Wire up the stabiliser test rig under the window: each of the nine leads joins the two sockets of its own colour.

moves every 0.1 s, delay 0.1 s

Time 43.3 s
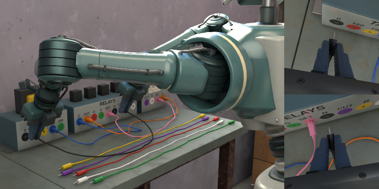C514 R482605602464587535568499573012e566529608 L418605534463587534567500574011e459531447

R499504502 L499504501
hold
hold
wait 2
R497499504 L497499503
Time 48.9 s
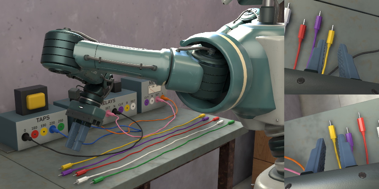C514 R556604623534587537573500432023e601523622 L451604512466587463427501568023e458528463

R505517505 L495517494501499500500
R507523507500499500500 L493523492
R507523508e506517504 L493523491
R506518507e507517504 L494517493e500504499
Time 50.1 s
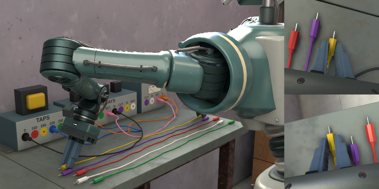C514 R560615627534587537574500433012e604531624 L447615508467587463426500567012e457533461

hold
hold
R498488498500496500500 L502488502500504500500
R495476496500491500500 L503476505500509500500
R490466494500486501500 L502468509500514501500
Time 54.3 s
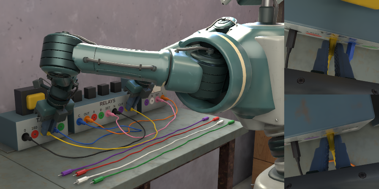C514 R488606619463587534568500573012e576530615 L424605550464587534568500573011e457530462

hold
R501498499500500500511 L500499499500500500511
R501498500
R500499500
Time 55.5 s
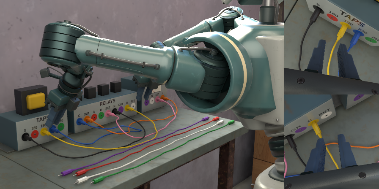C514 R507595615480586546592500539023e581521615 L433595537452586516531500595022e459524456

R542502500500526500500 L515502472500474500500e501497499
R543503500499526500500 L516502472500474500500
R542503500499526499500 L516502472500474499500
R542502499500526499500 L516502472500474499500
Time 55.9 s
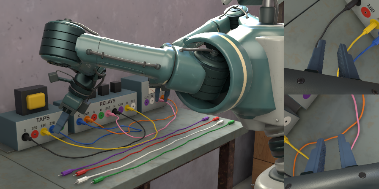C514 R523596615497587550600500506023e587520617 L439596526450586499498500600022e459523455

R542502499500525499500 L517503472500474500500
R542502499500525500500 L517503472500474500500
R542503499500526500500 L517503472500474499500
R541503499500526499500e517500505 L516503472500474500500
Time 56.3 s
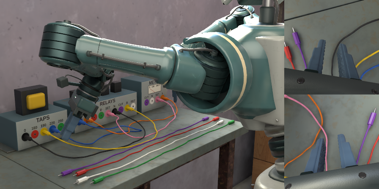C514 R543597614517587547593501464023e593520620 L447597512455587478456500590022e459524454

R541504499500526499500e517500504 L516504473500474500500
R536506499500523499500 L515506476500476500500
R529508499500520500500 L512508481500480499500e500502498
R518513499500515500500 L507513488500485499500
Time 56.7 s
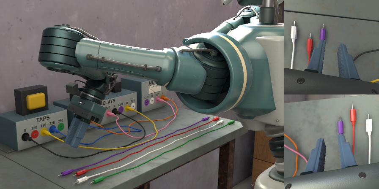C514 R556599613530587540579500439023e601521621 L452599503464587466431500573022e459526452

R507516499500509500500 L503515494500490500500
R501512500500504500500 L501511498
R500504500 L500504500500499500500
hold
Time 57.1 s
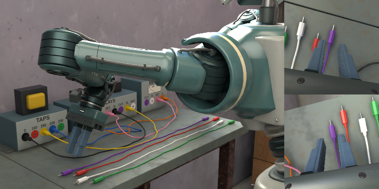C514 R558604613534587537573501432023e600524622 L453604502467587463425500566022e459527453

hold
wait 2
R502509503 L497508497500501500500
R505518506 L494517494500502500500
R507523509 L492523492e499514495
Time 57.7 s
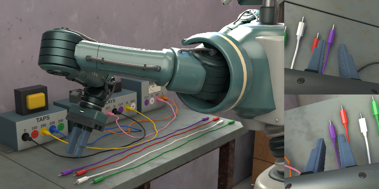C514 R559608614534587537573501432023e601526623 L452607501466587463426500567022e459529452

R507522509499499500500 L492522491500501500500e499516492
R505517507 L494517493e500514495
R503511504 L496511496
R502505502 L498505498
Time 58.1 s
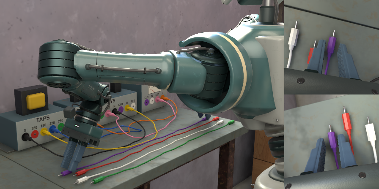C514 R561615617533587537574500433023e602530623 L450614498466587463427500568022e458534450

hold
R500500500
R500500500501500500477 L500500500500500500477
hold
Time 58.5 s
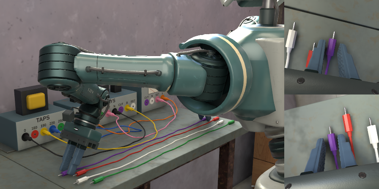C514 R561615617533587537574500433023e602530623 L449615498466587463427500568022e458534450

hold
hold
hold
hold
R498490498500497500500 L502489502500504500500
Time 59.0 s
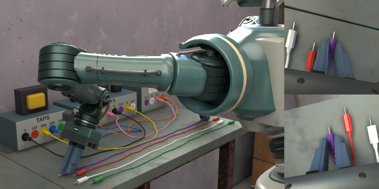C514 R562615617533587537574500433012e602530623 L449615498466587463427500568011e458534450

R496478497500493500500 L504476506500509500500
R493469497500487500500 L507465513500514500500
R489467498500483500500 L510463523499518500500
R482473502500480500500 L515472540499521500500
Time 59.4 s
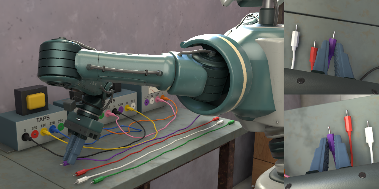C514 R559606616528587542583500444012e605524623 L451604502461587469438500578011e459529449

R478483506500478499500 L519486553500522500500e497485543
R474491509500477499500 L521496561500523500500
R473496510500477500500 L521499563500523500500
R473498511500477501500 L521500562500522500500
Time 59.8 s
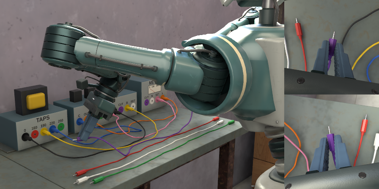C514 R549599619514587548596499473012e604521622 L460598524453586483467501594011e459525471

R473499511500477501500e499497499 L521499562501522500500
R473499511500477501500 L521499563501523500500
R473499511500477500500 L521499563501523500500
R473500511500477500500 L521500563500523500500
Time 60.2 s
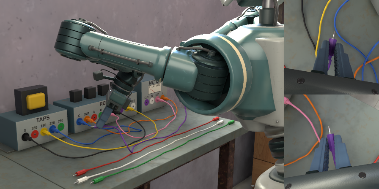C514 R538598624496587550600500507012e603521621 L469598551450587499500501600011e463525491

R472500511501477501500 L521499563500522500500e518501540
R472499511500477501500 L521499563501522500500e520502538
R473499510500477500500 L521499563501523500500
R473500510500477500500 L521499563501523500500
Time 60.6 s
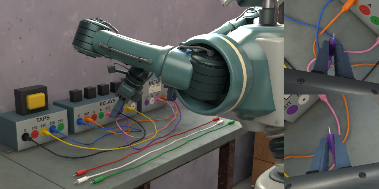C514 R526598628480587546592500540012e603522622 L479598578453587516532500595011e472526508

R473502510500477501500 L520500561500522500500
R476506510500479501500 L516505555500521501500
R480511510501483500500 L510511545501518501500
R485515508501488500500e491506500 L501517529501513500500
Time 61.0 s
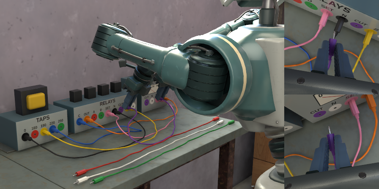C514 R515600633466587537574500567012e602525622 L488599603460587529560501580011e481532520

R492516505500493500500 L495518513501508500500
R497510502 L495512503
R499504501 L497504500
R500500500500500500500
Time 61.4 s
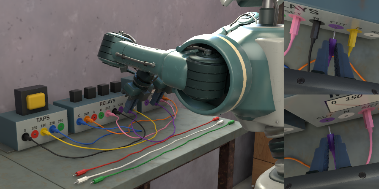C514 R512606635463587534568500573012e600527622 L487605608463586534568500573011e482535521

hold
R500500500 L499500500
R499500501 L499500502
R496499502 L498501504
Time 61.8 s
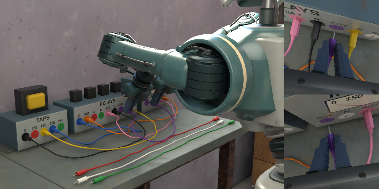C514 R512606635463587534568500573012e600527622 L487605608463586534568500573011e482536521

R493499505 L495501506
R491499507 L492500507
R494500505 L494499505
hold
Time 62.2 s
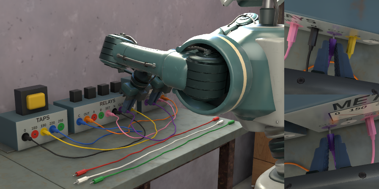C514 R509606637464587534568500573012e597528622 L485606611464587534568500573011e483537522

hold
hold
R492498507 L491499507
R487498511 L486499512
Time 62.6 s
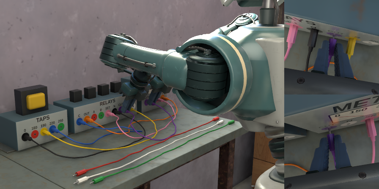C514 R508606638464587533568500573012e596528622 L484606611464587534568500573011e483537523

R488498510 L487499511
hold
hold
R498498501 L496500503
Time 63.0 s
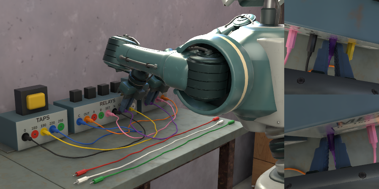C514 R507606639465588533568499573012e595529621 L484606612465588532568500573011e485538524

R501498498 L501500498
R502498497 L502500498
L501500498
hold
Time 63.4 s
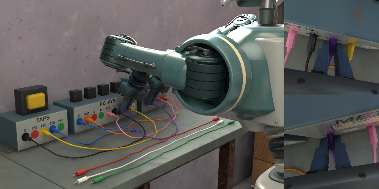C514 R507606639464587534568500573012e596528622 L483606612463586535568500573011e483537523

hold
R500498498500500500511 L500500499499500500512
R500498499
hold
R501499500 L501498499500499500500
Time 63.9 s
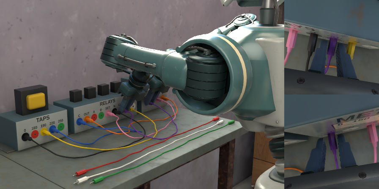C514 R507605639463587534568500573023e596528622 L484606612463587534568500573023e483537523

R505489496500503500500 L504488496500496500500
R510479492500508500500 L507478490500492500500
R518476489500514500500 L506475475500486500500
R525481487500519500500 L500479459500480500500
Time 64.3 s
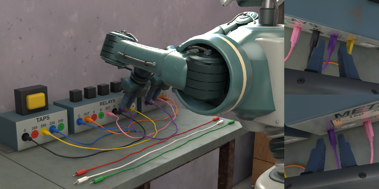C514 R510599636466587537574500568023e599524622 L486599609461587531562500579023e482532521

R531489486500523500500 L492489445500476500500
R534497486500525500500e506490498 L487498436500475499500
R536501487500526499500 L484502432500474499500
R536502486500526499500 L484502430500474500500
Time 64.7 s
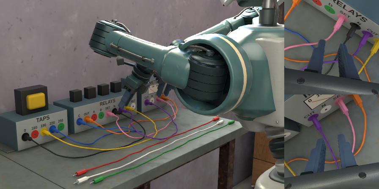C514 R524595630480586546592500539023e602520621 L482595585453587516532500595023e473526509

R536503486499526500500 L485503430500474500500
R536503486499526500500 L485503431500474500500e481495463
R536502486500526499500 L484503431499474499500e483495461
R536502486500526499500 L484503431499474499500
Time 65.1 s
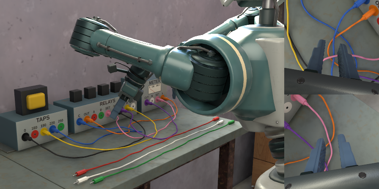C514 R539596624499587550600500502023e604519621 L475596556450586498495499600023e465523493

R537503486500526500500 L485503430499474499500
R537503486499526500500 L486503430499474500500
R535503486499526500500 L486503431499474500500
R534504486500525499500e507501501 L486503433500474500500
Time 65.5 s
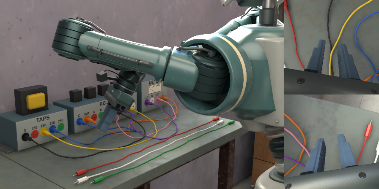C514 R555597618517587547593500464023e608520622 L468597527454587480459500591023e459524472

R530506487500523499500e506501501 L488506440500476499500
R525508490500520500500 L490509450499479499500
R516513494500515500500 L494514469499485500500
R507516497500510500500 L497517486499490500500
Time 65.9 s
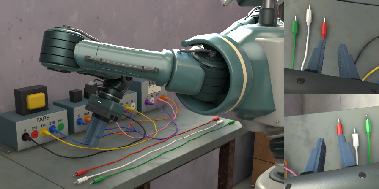C514 R567600613531587539577500437023e610522622 L463600503464587466431500573023e458528454

R501512499 L499512496499495500500
hold
hold
L500500500
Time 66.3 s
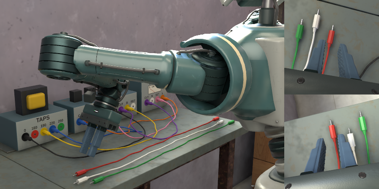C514 R568604612534587537573500432023e609524623 L463603501466586463427500568023e458530454

hold
hold
R500500501
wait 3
R502509503 L497509497
R505518505 L495518494e500504498
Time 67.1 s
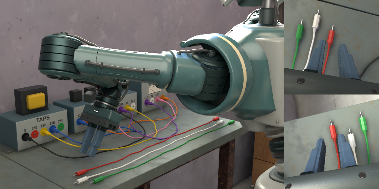C514 R568604613533587537574501432023e609524623 L462604501466587463427500568023e458530454

R508523507 L493523492
R508522508e509520504 L492521492
R506517507 L494517493
R504511505 L496511496
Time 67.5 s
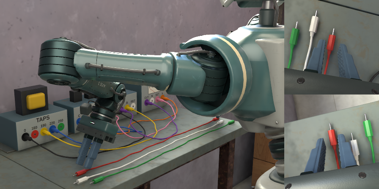C514 R571613616534587537574500432023e612531624 L459613498466586463427500568023e458533453

R502505503 L499506498
hold
L500500500
R500500499500500500477 L500499500500500500477
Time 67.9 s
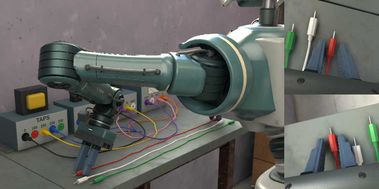C514 R572615617534587537574500432023e612532624 L459615497466586463427500568023e458534453

hold
L500500500
hold
hold
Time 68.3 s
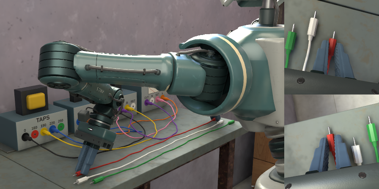C514 R572615617534587537574500432012e612532624 L459615497466586463427500568011e458534453

hold
R498489499500496500500 L501490502500503500500
R495477497500492500500 L502478504500507500500
R489466493500487500500 L502469508501512500500
R480463490500482499500 L499467511500517500500
